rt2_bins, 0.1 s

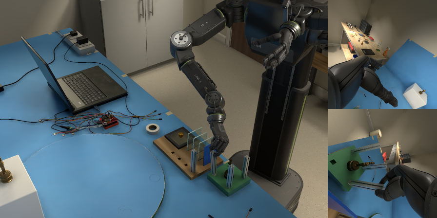R 566 40 136, 56 -7 -82, 25 97 9, 4, tips 14 27 104, 15 49 105, 6 37 53, -8 36 47, -18 35 43. L 502 130 572, 71 -61 -36, -61 -78 12, 81, tips 13 10 103, 18 -89 104, 3 -89 105, -11 -90 102, -24 -88 86. Base. Camera 1505 604 1142, -61 -53 -59, -65 76 0

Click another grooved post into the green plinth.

0 127 129 127 127 128 128 255 129 128 128 128 128 128 128 128 128 128 128 128 128 128 128 128 128 128 128 128 128 0 128 128 128 128 128 128 128 128 128 128 128 128 128 128 128 128 128 128
